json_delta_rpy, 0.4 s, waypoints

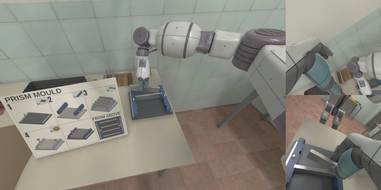R 649 -115 123, -2 0 -100, -95 33 2, 6, tips 22 46 153, 30 72 154, 6 73 154. L 665 -72 588, 0 0 -100, -100 0 0, 119, tips 22 14 152, 30 -130 154, 6 -130 154. Base. Head -11 49. Camera 203 -16 576, 65 -13 -75, -20 -98 0

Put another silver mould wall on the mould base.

{"right": {"position": {"x": -48.7, "y": -23.1, "z": -6.9}, "rotation": {"roll": 0.0, "pitch": 1.2, "yaw": 15.7}, "grip": 0.00, "thumb": {"thumb_x": 3.0, "thumb_y": 24.0, "thumb_z": -10.0}, "index": {"index_x": -1.5, "index_y": -18.2, "index_z": -7.5}, "middle": {"middle_x": 0.3, "middle_y": -8.9, "middle_z": -4.0}}, "left": {"position": {"x": -0.6, "y": 0.1, "z": 0.6}}, "base": {"forward": 0.2, "left": 0.1, "turn_left": 0.0}, "head": {"pan": 0.0, "tilt": 0.1}}
